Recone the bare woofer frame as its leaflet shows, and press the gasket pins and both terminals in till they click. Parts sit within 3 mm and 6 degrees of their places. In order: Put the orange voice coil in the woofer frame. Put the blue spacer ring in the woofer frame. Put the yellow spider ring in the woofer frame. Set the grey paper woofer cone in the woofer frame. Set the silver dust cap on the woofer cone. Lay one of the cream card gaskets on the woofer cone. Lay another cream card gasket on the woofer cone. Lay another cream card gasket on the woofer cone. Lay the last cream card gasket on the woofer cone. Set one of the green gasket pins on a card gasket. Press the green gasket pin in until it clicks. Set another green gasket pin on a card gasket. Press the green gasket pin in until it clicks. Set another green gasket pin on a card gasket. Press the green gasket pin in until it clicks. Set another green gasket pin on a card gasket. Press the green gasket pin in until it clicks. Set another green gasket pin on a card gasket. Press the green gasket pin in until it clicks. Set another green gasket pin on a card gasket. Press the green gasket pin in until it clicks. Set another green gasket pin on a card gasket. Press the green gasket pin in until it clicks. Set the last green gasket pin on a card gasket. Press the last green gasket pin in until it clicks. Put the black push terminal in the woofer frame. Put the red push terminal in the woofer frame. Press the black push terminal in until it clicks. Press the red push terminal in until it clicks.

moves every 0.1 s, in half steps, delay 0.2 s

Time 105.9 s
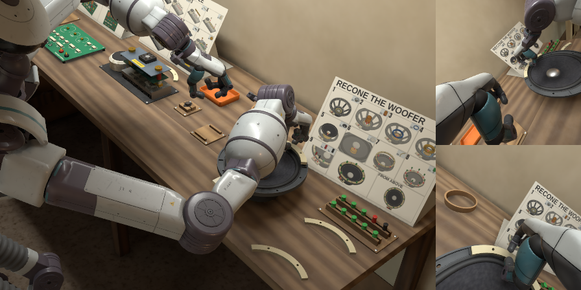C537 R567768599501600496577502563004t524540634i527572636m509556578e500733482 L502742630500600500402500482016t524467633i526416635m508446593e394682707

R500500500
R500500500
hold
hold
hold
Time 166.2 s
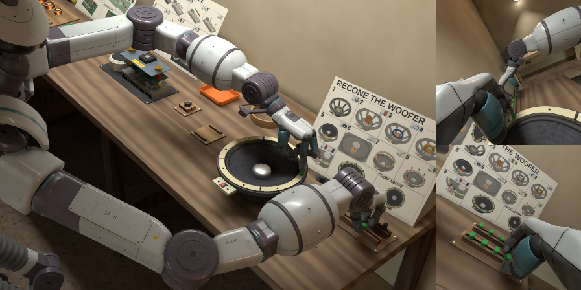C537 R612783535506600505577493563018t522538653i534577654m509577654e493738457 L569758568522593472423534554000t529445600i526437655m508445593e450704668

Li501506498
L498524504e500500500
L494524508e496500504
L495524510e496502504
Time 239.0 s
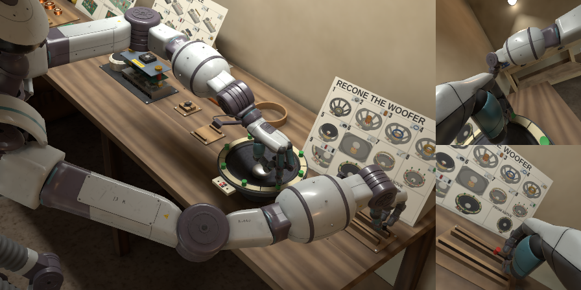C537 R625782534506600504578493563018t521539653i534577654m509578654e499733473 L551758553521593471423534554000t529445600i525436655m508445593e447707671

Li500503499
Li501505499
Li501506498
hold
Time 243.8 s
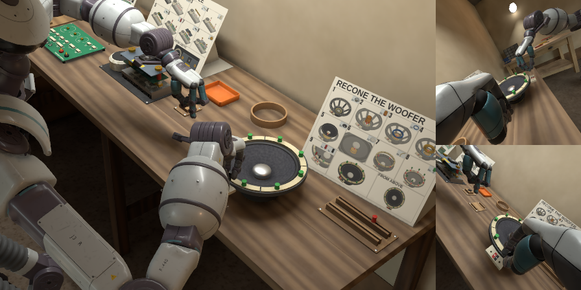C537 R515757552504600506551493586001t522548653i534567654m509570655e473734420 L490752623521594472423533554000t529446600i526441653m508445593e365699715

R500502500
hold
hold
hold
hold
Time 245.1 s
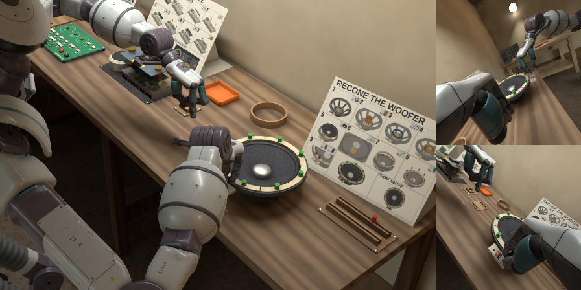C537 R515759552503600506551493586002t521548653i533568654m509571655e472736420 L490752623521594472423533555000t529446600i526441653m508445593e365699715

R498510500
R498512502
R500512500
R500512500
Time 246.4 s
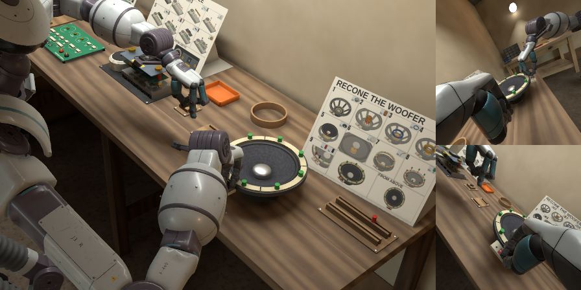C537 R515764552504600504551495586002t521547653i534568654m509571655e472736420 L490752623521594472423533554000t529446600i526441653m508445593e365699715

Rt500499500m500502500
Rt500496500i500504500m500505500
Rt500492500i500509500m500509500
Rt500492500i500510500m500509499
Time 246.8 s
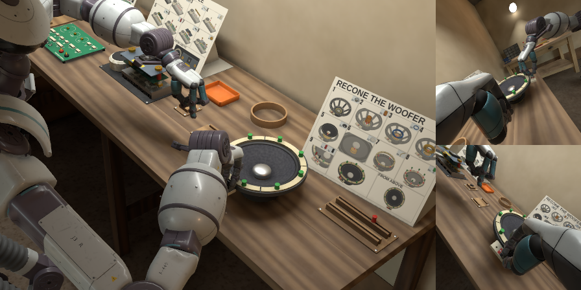C537 R515764552504600504551495586005t521546653i534570654m509572655e472736420 L490752623521594472423533554000t529446600i526441653m508445593e365699715

Ri500506500m500509500
Rm501508501
hold
Rm501506502
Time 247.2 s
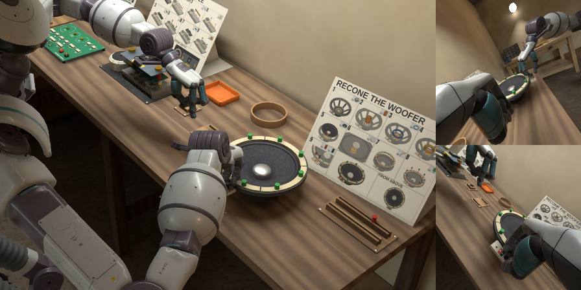C537 R515764552504600504551495586021t521538653i534580654m508578653e472736420 L490752623521594472423533555000t529446600i526441653m508445593e365699715

hold
Rm501506503
hold
R500496502
R500480502m500506503
R500462502t500502500i500499500m500502501
R502448502t500501500i500501500m499498499
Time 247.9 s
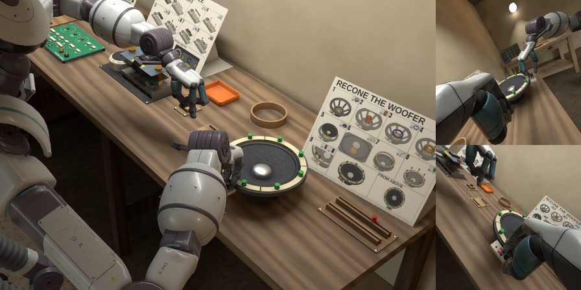C537 R515764552504600504551495586022t521537653i534580654m509580654e472736420 L490752623521594472423533555000t529446600i526441653m508445593e365699715

R510448499t501504499i500499500m499495498
R534460496500502500500t500501500m500497499
R564478494500506502500t500499500i500501500m501500500
R600492492500510502500t500502500i499500500m500499500
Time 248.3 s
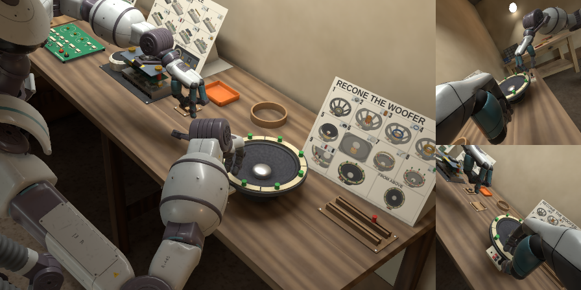C537 R516754552504600504551495586021t521539653i534580654m509581654e474733421 L490752623521594472423533554000t529446600i526441653m508445593e365699715

R622498489500512500500t500506498i500498499m500498499e522496525
R630500488502514498500t501508498i500496499m499496499e524494531
R631500486502514498500
R632500488502514498500
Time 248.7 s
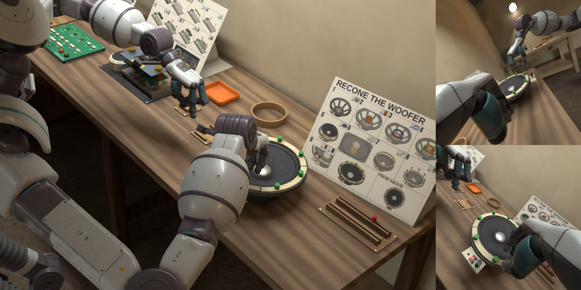C537 R534751550503600504556495583018t522541652i533579654m509579654e478732426 L490752623521594472423533555000t529446600i526441653m508445593e365699715

R632502488500514498500t499493502i500503501m500501501
R632502488500514498500t499493502m501502501
R634500488500512496500t500498501i500501501m500500501e533490554
R634500488500512496500t500497501i500500501m500500501e536484558
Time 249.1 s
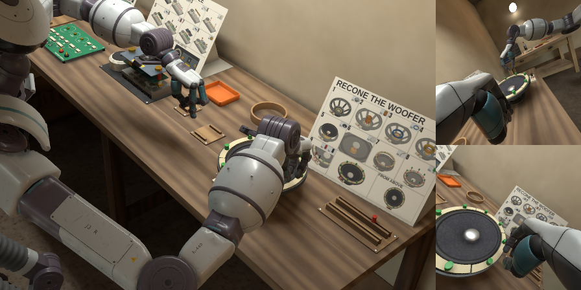C537 R562751547503600504564495577011t522545651i533577653m508577653e484732435 L490752623521594472423533555000t529446600i526441653m508445593e365699715

R632498488500514496500i500499500e536482566
R632500488500514496500i500499500e534482572
R628502488502514496500e535478576
R616516489500514496500
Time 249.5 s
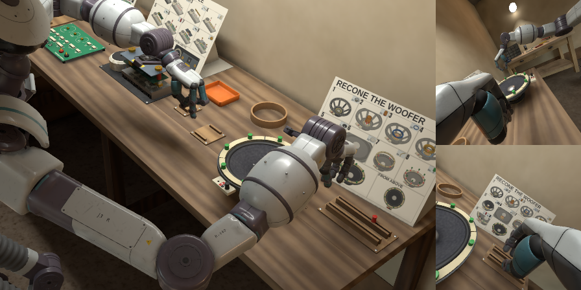C537 R590751544503600504571495571018t522540653i533578655m509577655e492729448 L490752623521594472423533555000t529446600i526441653m508445593e365699715

R598530492500512496500
R568550494500508496500
R540570496
R520588497
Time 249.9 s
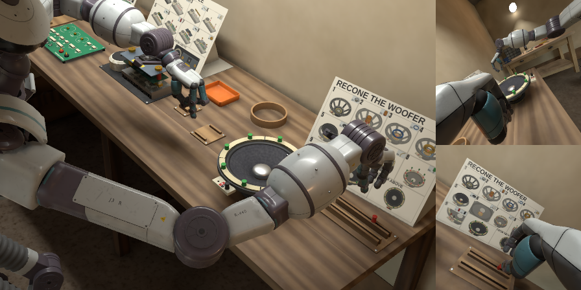C537 R614754542504600505577494564018t521539653i533577655m509578655e499725465 L490752623521594472423533555000t529446600i526441653m508445593e365699715

R508594498
R500582500
R498564502e492524496
R500546502
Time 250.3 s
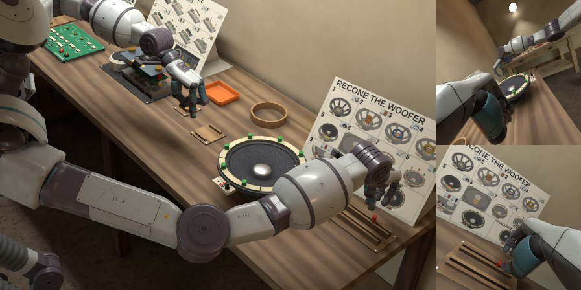C537 R620771541504600505578494563018t521539653i533577655m509578655e499731470 L490752623521594472423533555000t529446600i526441653m508445593e365699715

R500534500
R500518500
hold
hold
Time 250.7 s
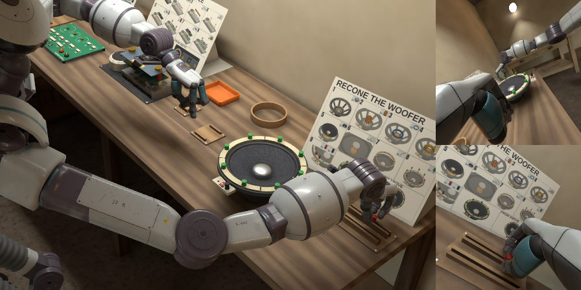C537 R620782542505600505578493563018t521539653i533577655m509578655e497735471 L490752623521594472423533554000t529446600i526441653m508445593e365699715

hold
Rt500503500i500498500m500497500
Rt500505500i500495500m500494500
Rt500505500
Rt500505500i500495500m500494500
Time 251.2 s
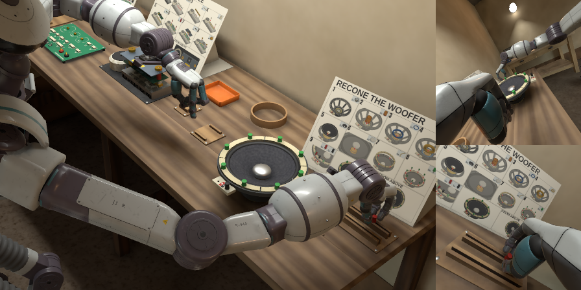C537 R620782542505600505578493563016t521540653i533576655m509576655e497735470 L490752623521594472423533554000t529446600i526441653m508445593e365699715

Rt500505500i500495500m500494500
Rt500505500i500495500m500500499
Rt500500499i500495500
Rt500502500i500498500m500497499
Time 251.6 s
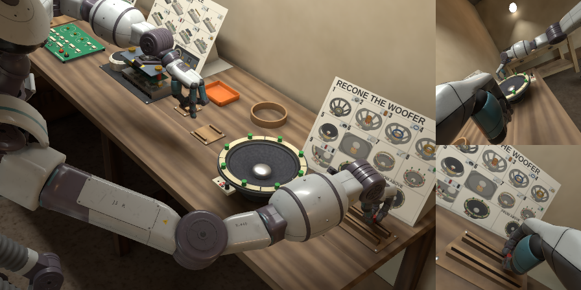C537 R620782541505600505578493563005t522545654i533570655m509571656e498735470 L490752623521594472423533554000t529446600i526441653m508445593e365699715

Rt500505498i500499499m500494498
Rt500508498i499499499m500493498
R500494500i499498499
R500474500t500507498
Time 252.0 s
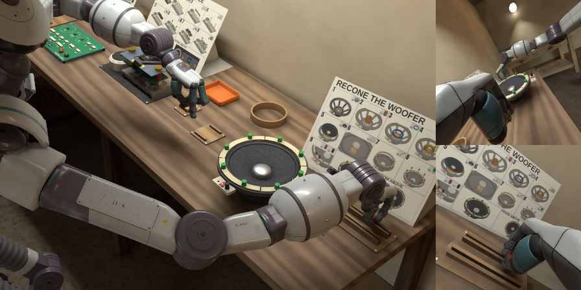C537 R620782541505600505578493563003t522546653i534568655m509570655e498735470 L490752623521594472423533554000t529446600i526441653m508445593e365699715

R500448500
R500420500
R496402500
R488394503
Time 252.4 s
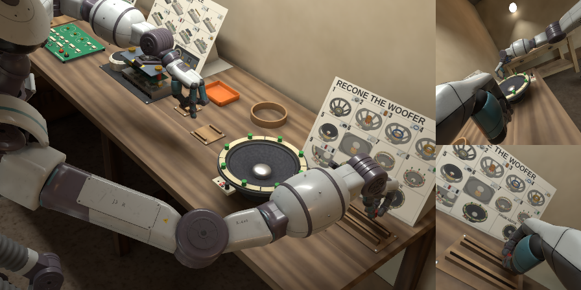C537 R620775541506600505578493563002t522547653i533568655m509570655e498734470 L490752623521594472423533555000t529446600i526441653m508445593e365699715

R472400504e504462474
R448422507t500508498i500497499e493478454
R422450511500498500500t500509497e484498439
R397478514t500510497m500494498
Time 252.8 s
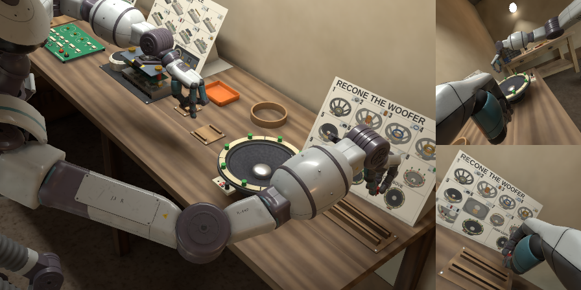C537 R616754542506600505578493563002t522547653i533568655m509570655e499726466 L490752623521594472423533554000t529446600i526441653m508445593e365699715

R381494517500496502500i499496499
R373500520t500509497m499493497
R371502520500496502500i499496498
R369502520500496504500e468510442
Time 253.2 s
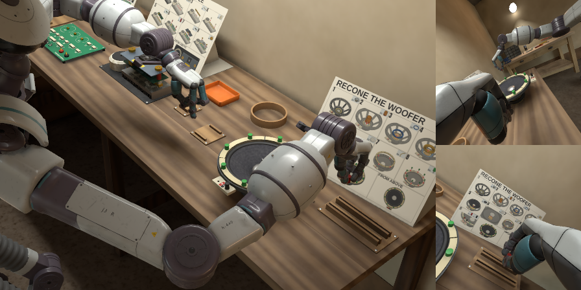C537 R594749546507600504576492564001t522548653i534568655m510570655e494728452 L490752623521594472423533554000t529446600i526441653m508445593e365699715

R371502520500496504500e471504446
R371500520500496504500
R369504522500496504500
R371500522500496502500
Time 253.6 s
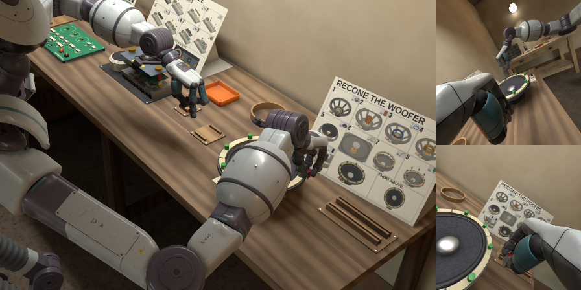C537 R563749551506600504575492566000t522548653i534567654m509570655e486731437 L490752623521594472423533554000t529446600i526441653m508445593e365699715

R371502522500496502500
R371500522500496504500e487502481
R371502520500496504500e489500485
R373502520e491504490
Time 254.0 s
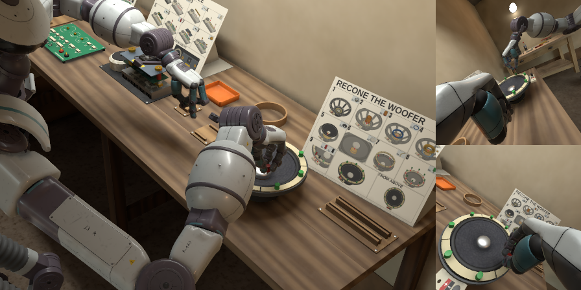C537 R535749555506600505573492568000t522548653i534567654m509570655e481733431 L490752623521594472423533554000t529446600i526441653m508445593e365699715

R383512519500496502500e494512498
R413530515e492520498
R444546509e490522499
R474546506
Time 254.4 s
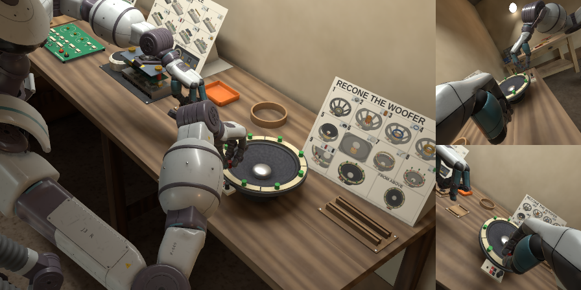C537 R514751559506600505572492569000t522548653i534567654m509570655e480734429 L490752623521594472423533555000t529446600i526441653m508445593e365699715

R490538503t499507497i499497499
R498520500t498505498i499498499m500495498
R500506500
hold
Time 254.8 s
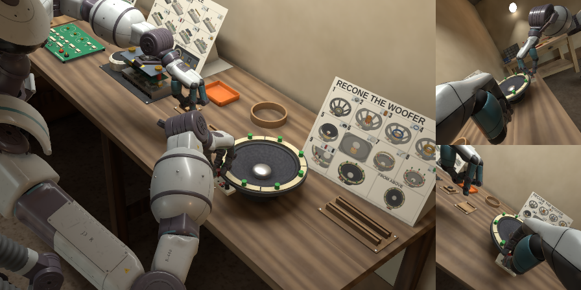C537 R508759560505600505572493569000t522548653i534567654m509570655e478738428 L490752623521594472423533555000t529446600i526441653m508445593e365699715

Ri500499500
R500502500
R500506502498500498500
R500510504t499507498i499498499
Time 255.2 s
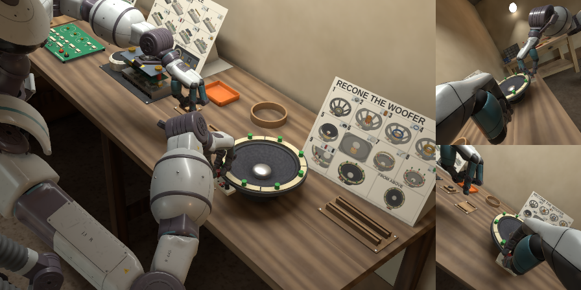C537 R508759560505600505572493569001t522547653i533568654m509570655e477739428 L490752623521594472423533554000t529446600i526441653m508445593e365699715

R500510504500500496500
R502510504
R500510502
R500512500
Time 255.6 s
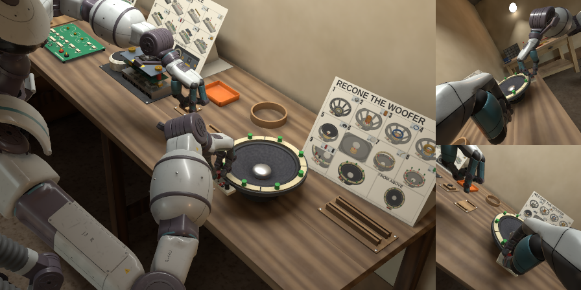C537 R509762561507600504572492569001t522547653i533568654m509570655e477740429 L490752623521594472423533555000t529446600i526441653m508445593e365699715

R500512500t499508498m500494498
R500510500
Ri500497499m500494497
hold
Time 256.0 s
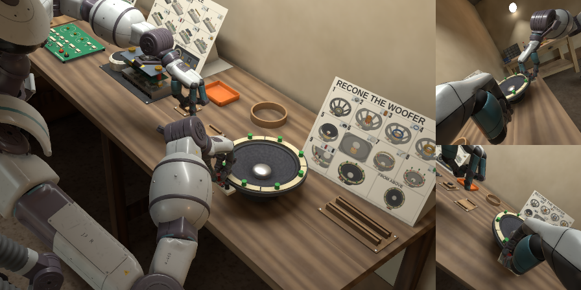C537 R509764561507600504572492569001t522548653i533568654m509570655e477741429 L490752623521594472423533555000t529446600i526441653m508445593e365699715

hold
Rt499505498i499498499m500496498
Rt500501500i499500500m500499500
Rt500499500i500501500m500501500
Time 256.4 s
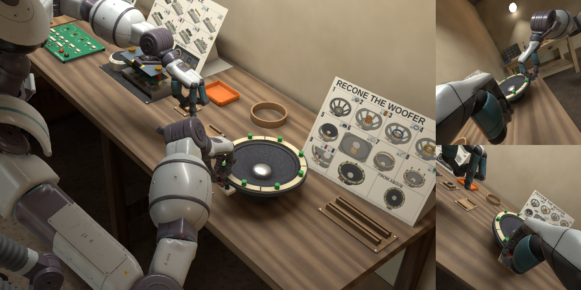C537 R509764561507600504572492569001t522547653i534567654m509570655e476741429 L490752623521594472423533555000t529446600i526441653m508445593e365699715

Ri500501500
Rt500499500i500501500m500501500
Rt500499500i500502500m500501500
Rt500496500i500505500m500504500
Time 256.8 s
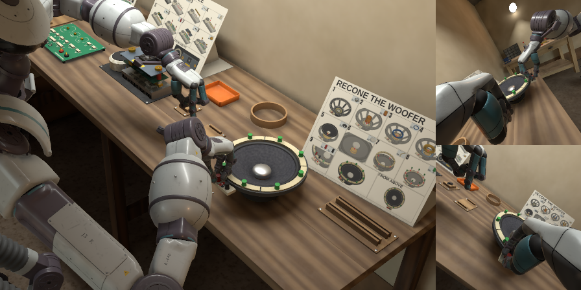C537 R509764561507600504572492569004t522546653i534569654m509571656e476741429 L490752623521594472423533555000t529446600i526441653m508445593e365699715

Rt500493500i500510500m500508499
Rt500492500i500511501m500510499
Ri500506501m500509499
Rm500507500
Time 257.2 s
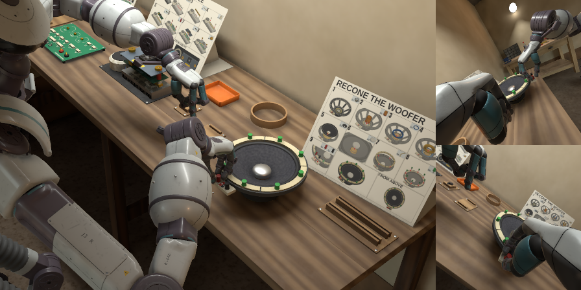C537 R509764561507600504572492569015t522541653i534576654m509576655e476741429 L490752623521594472423533554000t529446600i526441653m508445593e365699715

Ri500499500
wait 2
Rm500506502
Rm500506503
R504492502
R504478502
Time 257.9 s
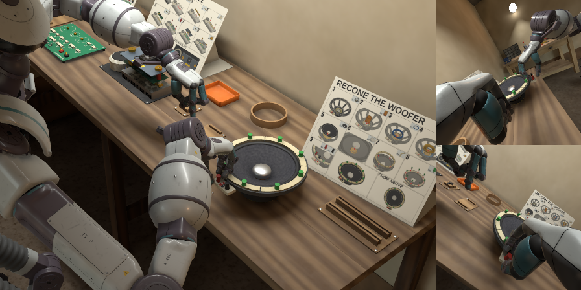C537 R508764560507600504572492569022t522537653i534579655m509579653e476741429 L490752623521594472423533555000t529446600i526441653m508445593e365699715

R504462502m500505503
R500454500m500498500
R504452504498498500500m500495499
R519462513498496500500
